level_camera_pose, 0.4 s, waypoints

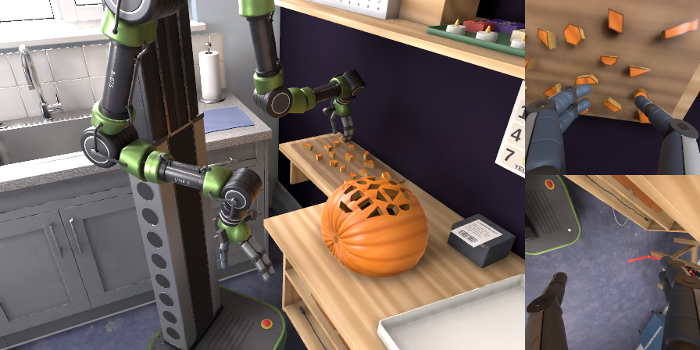R -50 711 726, 25 95 -19, 78 -31 -54, 126, tips 0 -75 146, 12 74 147, -12 74 147. L 311 680 1447, 8 100 -5, -40 7 91, 61, tips 0 40 145, 12 -38 146, -12 -38 147. Base. Camera 778, 0 52 86, 100 1 0
R487678431525595481578469446126t500500500i500500500m500500500 L578670612508600495460507591061t500500500i500500500m500500500 B500500500

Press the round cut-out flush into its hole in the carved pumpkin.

L579675628500600500473500596062
